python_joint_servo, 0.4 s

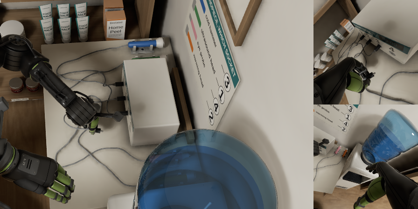R joints 109 18 -76 108 -103 103 -93, 427 3 377, 0 0 -100, 100 0 0, 96, tips 15 -12 123, 21 106 124, 4 106 125, -13 107 122, -28 104 102. L joints 52 45 -58 96 43 -110 129, 487 315 66, 5 -20 -98, 1 -98 20, 8, tips 15 -38 123, 20 -63 126, 4 -60 125, -13 -57 122, -28 -58 109. Torso joints 436. Base. Camera 598 -342 1309, 6 53 -84, 99 8 12
right.servo_j([1.910, 0.311, -1.318, 1.890, -1.806, 1.805, -1.627])
right.gripper.move(0.096)
right.move_thumb(0.015, -0.012, 0.123)
right.move_index(0.021, 0.106, 0.124)
right.move_middle(0.004, 0.106, 0.125)
right.move_ring(-0.013, 0.107, 0.122)
right.move_little(-0.028, 0.104, 0.102)
left.servo_j([0.908, 0.792, -1.004, 1.679, 0.758, -1.928, 2.244])
left.gripper.move(0.008)
left.move_thumb(0.015, -0.038, 0.123)
left.move_index(0.020, -0.063, 0.126)
left.move_middle(0.004, -0.060, 0.125)
left.move_ring(-0.013, -0.057, 0.122)
left.move_little(-0.028, -0.058, 0.109)
torso.move(0.436)
base.move(0.000, 0.000, 0.000)

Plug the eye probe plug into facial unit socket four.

right.servo_j([1.909, 0.310, -1.318, 1.892, -1.806, 1.805, -1.625])
left.servo_j([0.984, 0.747, -1.079, 1.563, 0.881, -1.961, 2.541])
left.gripper.move(0.000)
left.move_thumb(0.017, -0.058, 0.114)
left.move_index(0.020, -0.048, 0.121)
left.move_middle(0.004, -0.055, 0.123)
left.move_ring(-0.012, -0.056, 0.121)
